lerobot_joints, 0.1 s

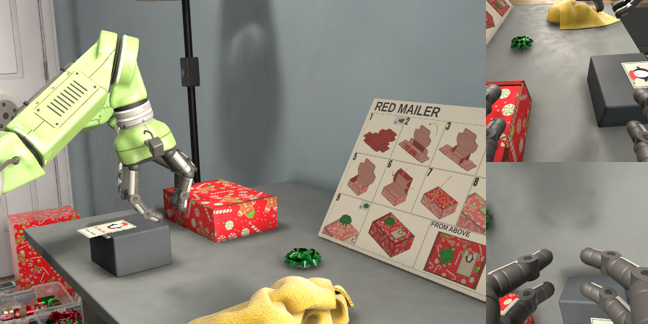R joints -21 -22 88 57 48 -138 -104, 504 -55 895, 26 2 -96, -96 8 -26, 25, tips 18 -21 147, 18 21 146, -18 21 146, -18 -21 147. L joints 22 24 53 16 112 -141 43, 592 189 884, 1 -85 -52, -100 1 -3, 126, tips 18 71 147, 18 -71 147, -18 -71 147, -18 71 147. Torso joints 612. Base. Camera 103 -1047 1169, 48 86 -19, 87 -49 -5
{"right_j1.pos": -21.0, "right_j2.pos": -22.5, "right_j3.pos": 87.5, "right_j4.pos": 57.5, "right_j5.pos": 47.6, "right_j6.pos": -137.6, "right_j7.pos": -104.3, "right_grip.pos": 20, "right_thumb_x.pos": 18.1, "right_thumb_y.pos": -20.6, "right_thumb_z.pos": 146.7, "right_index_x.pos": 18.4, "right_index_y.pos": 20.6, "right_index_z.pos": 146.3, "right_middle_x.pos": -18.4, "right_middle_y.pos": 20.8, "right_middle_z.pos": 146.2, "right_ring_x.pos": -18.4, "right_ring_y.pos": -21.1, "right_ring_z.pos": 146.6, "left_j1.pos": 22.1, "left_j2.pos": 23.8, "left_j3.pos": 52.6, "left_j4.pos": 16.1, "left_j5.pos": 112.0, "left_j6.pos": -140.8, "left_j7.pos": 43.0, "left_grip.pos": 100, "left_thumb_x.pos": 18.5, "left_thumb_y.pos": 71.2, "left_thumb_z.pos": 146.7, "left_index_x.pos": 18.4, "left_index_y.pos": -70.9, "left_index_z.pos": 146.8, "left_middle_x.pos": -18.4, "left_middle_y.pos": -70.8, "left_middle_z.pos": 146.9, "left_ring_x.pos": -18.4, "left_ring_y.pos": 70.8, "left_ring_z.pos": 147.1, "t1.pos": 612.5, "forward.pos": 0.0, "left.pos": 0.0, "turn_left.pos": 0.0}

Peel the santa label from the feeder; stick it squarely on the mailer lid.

{"right_j1.pos": -22.8, "right_j2.pos": -29.0, "right_j3.pos": 89.3, "right_j4.pos": 62.6, "right_j5.pos": 44.1, "right_j6.pos": -131.8, "right_j7.pos": -92.4, "right_grip.pos": 20, "right_thumb_x.pos": 18.1, "right_thumb_y.pos": -20.8, "right_thumb_z.pos": 146.7, "right_index_x.pos": 18.4, "right_index_y.pos": 21.0, "right_index_z.pos": 146.4, "right_middle_x.pos": -18.4, "right_middle_y.pos": 21.3, "right_middle_z.pos": 146.1, "right_ring_x.pos": -18.4, "right_ring_y.pos": -21.4, "right_ring_z.pos": 146.7, "left_j1.pos": 21.5, "left_j2.pos": 25.6, "left_j3.pos": 51.7, "left_j4.pos": 16.8, "left_j5.pos": 111.5, "left_j6.pos": -143.8, "left_j7.pos": 39.1, "left_grip.pos": 84, "left_thumb_x.pos": 18.5, "left_thumb_y.pos": 60.4, "left_thumb_z.pos": 146.7, "left_index_x.pos": 18.4, "left_index_y.pos": -59.2, "left_index_z.pos": 146.8, "left_middle_x.pos": -18.4, "left_middle_y.pos": -59.2, "left_middle_z.pos": 146.9, "left_ring_x.pos": -18.4, "left_ring_y.pos": 59.7, "left_ring_z.pos": 147.0, "t1.pos": 612.5, "forward.pos": 0.0, "left.pos": 0.1, "turn_left.pos": 0.0}
